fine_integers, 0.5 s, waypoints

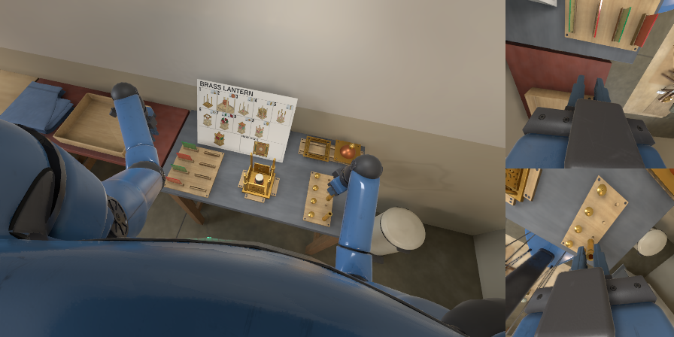R 458 -191 167, 9 8 -99, 70 -71 1, 17. L 499 543 177, 0 0 -100, -100 0 0, 22. Base. Camera 91 16 940, 43 12 -89, 26 -97 0
45792,-19096,16713,-28629,-11759,-1803,1691,49927,54265,17664,-22177,22231,83,2166,0,0,0

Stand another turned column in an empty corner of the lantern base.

47918,-9011,22640,-28369,-11747,-2342,0,49907,54308,17666,-22179,22232,80,2166,-17,-2,0
